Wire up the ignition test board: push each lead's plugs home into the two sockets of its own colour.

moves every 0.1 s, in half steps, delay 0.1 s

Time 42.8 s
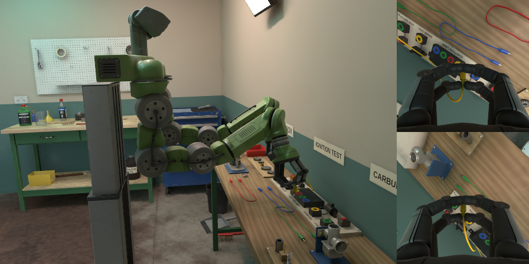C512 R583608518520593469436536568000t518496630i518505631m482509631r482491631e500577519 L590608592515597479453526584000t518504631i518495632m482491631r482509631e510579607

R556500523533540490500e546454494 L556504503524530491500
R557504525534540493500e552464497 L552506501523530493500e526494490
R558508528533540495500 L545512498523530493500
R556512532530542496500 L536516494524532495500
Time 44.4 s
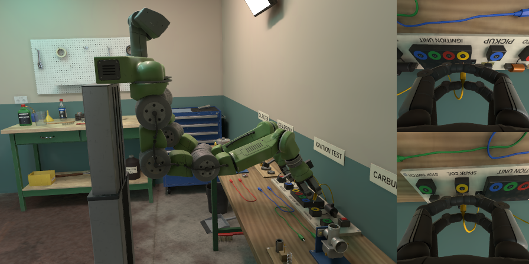C512 R604626537553585504492500600000t518496630i518505631m482509631r482491631e497588518 L601626585553585504493499600000t518504631i518495632m482491631r482509631e497602598

R493506501502500477500 L491508500502500477500
R493506501501500483500 L493504501502500481500
R496504500500500489500 L496500500500500489500
hold
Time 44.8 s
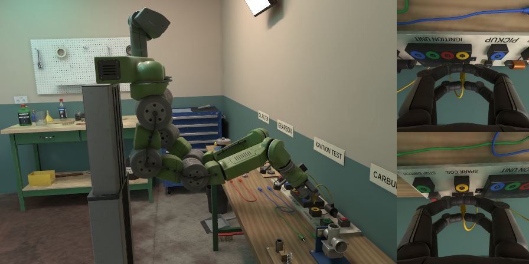C512 R604627537564577505492500600000t518496630i518505631m482509631r482491631e490593516 L600627586564577505493500600000t518504631i518495632m482491631r482509631e490607599

hold
hold
hold
hold
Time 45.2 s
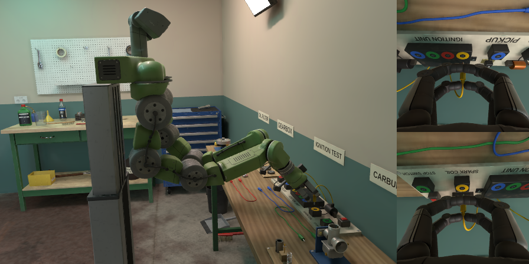C512 R604627537564577505492500600000t518496630i518505631m482509631r482491631e490593516 L600627585564577505493500600000t518504631i518495632m482491631r482509631e490607599

hold
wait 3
R496504498498500499500 L498508499501500498500
R496510498496500500500 L498516499
R496514498496500500500 L496518498
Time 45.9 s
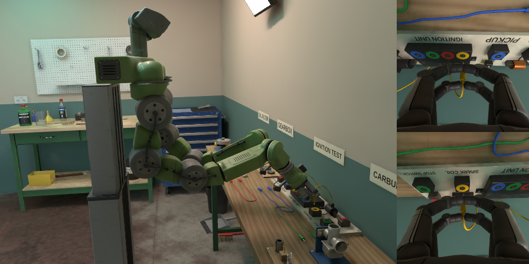C512 R604628537564577505492500600000t518496630i518505631m482509631r482491631e490593516 L600627585564576505493500600000t518504631i518495632m482491631r482509631e489607599

R498514499 L498514499499500497500
R498512499498500499500 L500512500
R500506500 L500508500
R502504501 L500504500
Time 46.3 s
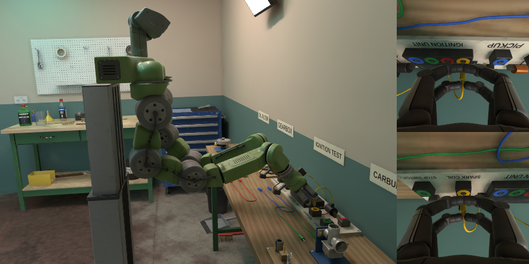C512 R604631537564577503492503600000t518496630i518505631m482509631r482491631e489594516 L600631585565576505493500600000t518504631i518495632m482491631r482509631e488608599

R500504500 L500504500
R498504499 L499504502
R497504501 L497504501
hold
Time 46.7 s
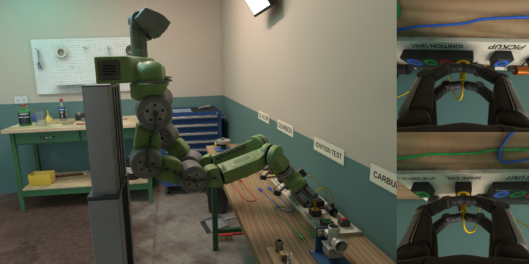C512 R604632537564577503492503600000t518496630i518505631m482509630r482491631e490595516 L601632585565576505493500600000t518504631i518495632m482491631r482509631e488608599

hold
hold
R498498499
R498494499
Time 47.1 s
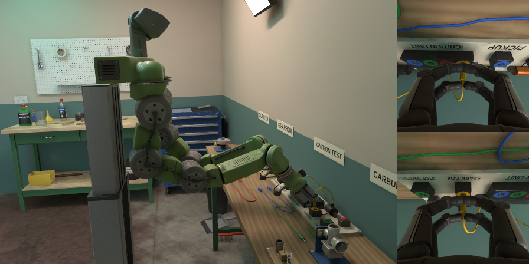C512 R604632537564576503492503600000t518496630i518505631m482509631r482491630e490595516 L601632585565576505493500600000t518504631i518495632m482491631r482509631e488608599

R502494501
R504494502
R502498501
R500502500
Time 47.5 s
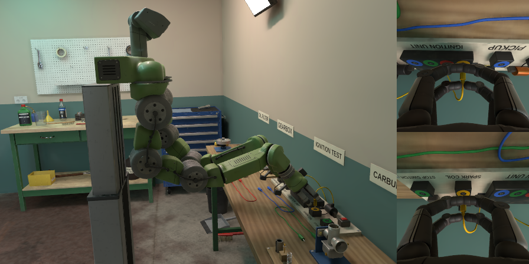C512 R605631537564577503492503600000t518496630i518505631m482509631r482491631e490594517 L601633585565576505493500600000t518504631i518495632m482491631r482509631e488608599

R498504499
R497504501
R497504501
R497504501
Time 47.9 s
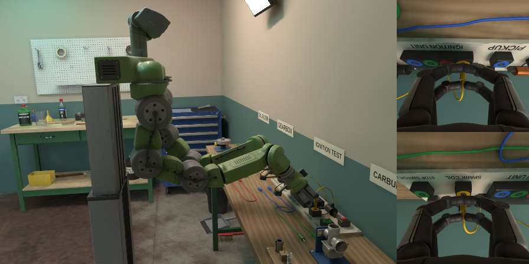C512 R605632537564577503492503600000t518496630i518505631m482509631r482491631e490595517 L601633585565576505493500600000t518504631i518495632m482491631r482509631e488608599

hold
hold
hold
R498506499 L497504501
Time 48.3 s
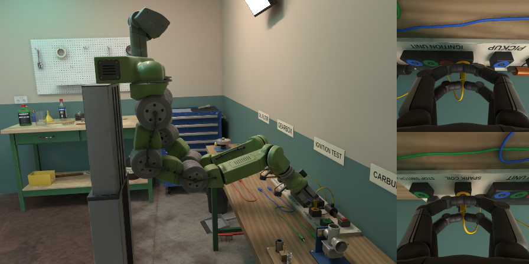C512 R605632537564577503492503600000t518496630i518505631m482509631r482491630e490595517 L600633585565576505493500600000t518504631i518495632m482491631r482509631e488608599

R498512499 L497510501
R496514498 L497514501
R496518500 L497514501
R498518499 L497516501
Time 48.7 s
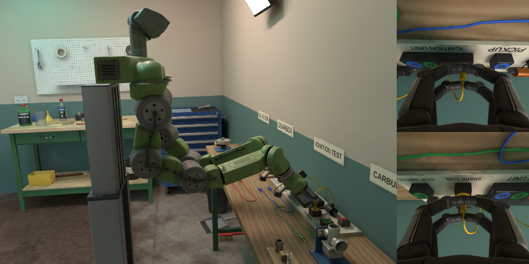C512 R605634537565576503492503600000t518496630i518505631m482509631r482491630e490595516 L600634585566575505493500600000t518504631i518495632m482491631r482509631e487609599

R498520499 L497520501
R496524498 L497524503
R496528498 L497526503
R498528499 L497528501
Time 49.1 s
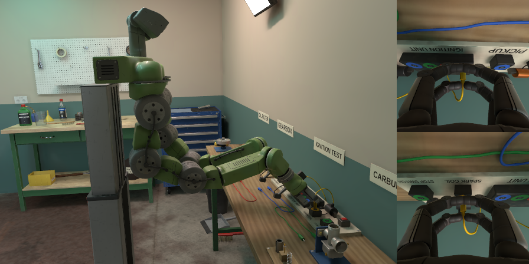C512 R604634537566575503492503600000t518496630i518505631m482510630r482491630e490596516 L600634585567574505493501600000t518504631i518495632m482491630r482509630e487609599

Rr500535466
hold
hold
R499530497 L497530503
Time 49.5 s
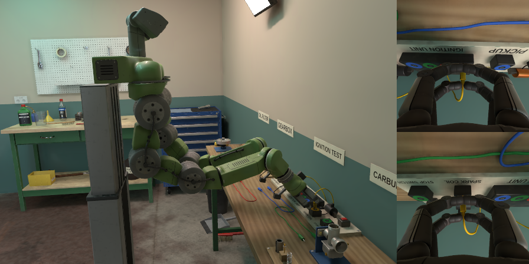C512 R604634537566575503492503600000t518496630i518505631m482510630r482491630e490596516 L600634585567574505493501600000t518504631i518495632m482491630r482510630e487609599

R499532497 L497532503
R497534497 L497536503
R497538497m500465466 L497536503
hold
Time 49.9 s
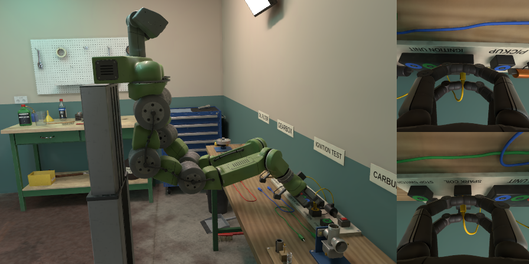C512 R605635537566575503492502600000t518496630i518505631m482510630r482491630e490596516 L600635585567574505493501600000t518504631i518495632m482491630r482509630e487609599

L495530502r500465466
Rm500466468 Lm500535466
hold
Ri500465462 Lt500476475i500536460
R498532499t500520480i500468468m500469473r500532471 L498534504t500479479i500533466m500532472r500468472
R498536499t500517484i500472474m500472479r500529477 L498538504t500482483i500529472m500529477r500472478
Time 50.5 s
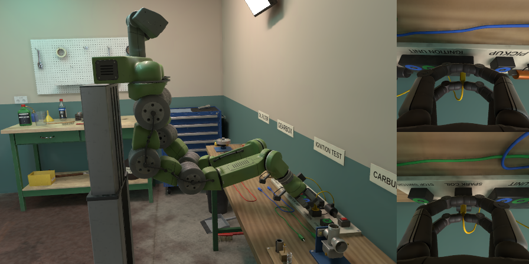C512 R604636537566575503492503600000t518496630i518505631m482509629r482491630e489596516 L600636585567574505493501600000t518504631i518495632m482491630r482509630e486609599

R498538499t500513487i500477480m500476484r500525482 Lt500486486i500524478m500525482r500476483
R498536499t500509491i500482485m500481489r500520487 Lt500490490i500519484m500520488r500480488
R508510501t500505494i500490491m500491495r500510494 L503524503t500494494i500513490m500515492r500487494
R512478503t500501498i500497496m500497500r500504499 L511480500t500498497i500503495m500504498r500496499
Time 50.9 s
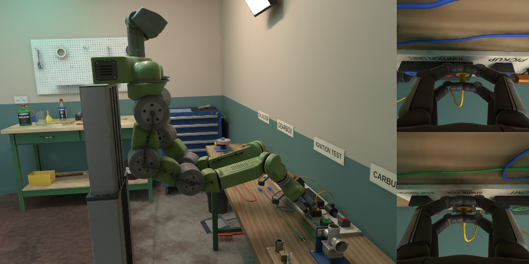C512 R603641536565576503492503600000t518495629i518504630m482505627r482495628e489597516 L599640585566575505493500600000t518505630i518496631m482495628r482505628e485610600

R514470504t500498500i500502499m500502501r500499501 L513470501t500501499i500498498m500499501r500501501
R515468505m500502502r500498501 L513470499t500502499i500498499
R515474505i500501500 L513478499r500501501
R508488501t500501499i500496499m500499501r500503499 L509488500
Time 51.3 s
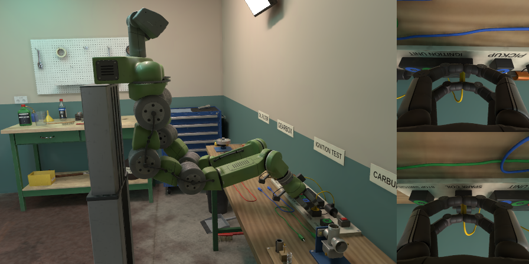C512 R604636537564577503492503600000t518492629i518507629m482506627r482492629e490596516 L600636585565576505493500600000t518508629i518493630m482494628r482507629e487609599

R508490501t500502499i500496498m500499501r500504498 Lt500491493i500514489m500513491r500486491
Rt500503499i500494498m500497499r500505498 Lt500491495i500513491m500511493r500488492
Rt500505498i500493497m500497499r500506497 Lt500491496i500515492m500511494r500487493
Rt500506498i500492497m500496499r500507497 Lt500491496i500516492m500512493r500487492
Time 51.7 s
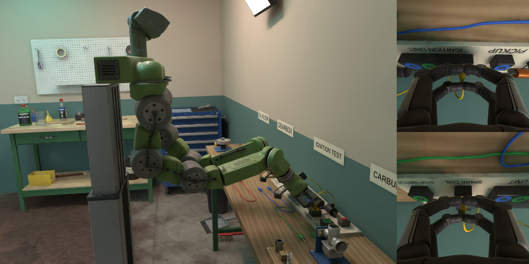C512 R605635537564577503492503600000t518493629i518505629m482506628r482492629e490595517 L601635585565576505493500600000t518506627i518495628m482495627r482507629e488609599

R500500500t500506498i500491496m500495498r500508496 Lt500490496i500517491m500513493r500486492
Rt500507497i500490495m500494498r500509496 Lt500488494i500518489m500513492r500485491
Rt500508496i500489494m500493497r500509495 Li500519487m500514491r500484490
Ri500488493m500492497r500510495 Lt500487492i500520486m500515490r500483489
R500500500t500509495i500486492m500491496r500511494 Lt500487491i500521485r500483488
Rt500509494i500485491m500491495r500512493 Lt500486491i500522484m500516489r500482488
R500500500t500510494m500490495 Lt500485490i500523483m500517488r500481487
Rt500511494i500483490m500489494r500513492 Lt500484490i500524483m500518488
Rt500512493i500482489m500488493r500514491 L500500500i500525482r500480486
Rt500512492i500482488 Lt500484489i500526481m500519487r500479485
Rt500513491i500481487m500487492r500515490 Lt500483487i500526479m500519485r500478484
